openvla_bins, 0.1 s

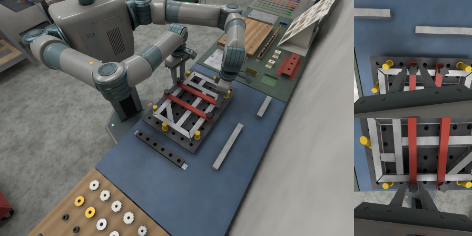R 8 -205 901, 2 53 85, -71 61 -36, 42. L 210 -82 820, 2 53 85, -44 77 -47, 42. Base. Camera 755, -2 -53 -85

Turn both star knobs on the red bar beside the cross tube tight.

128 128 128 127 106 94 84 128 128 128 127 106 93 84 128 128 128
